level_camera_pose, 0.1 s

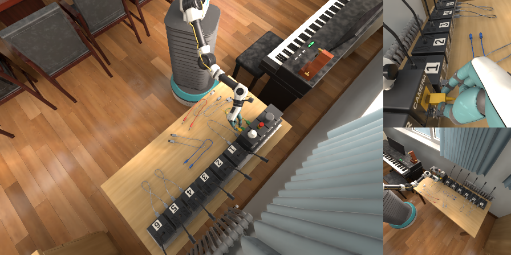R 289 1067 393, 41 70 -58, -83 3 -56, 3, tips 12 35 124, 17 62 126, 6 45 62, -10 42 56, -22 42 51. Base. Camera 1199, 0 94 35, 100 0 0
R572767348541570442417503444003t500500500i500500500m500500500r500500500l500500500 B500500500

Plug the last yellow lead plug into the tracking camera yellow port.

R572767349542570442418503443000t505523492i502476491m500499501l501499501
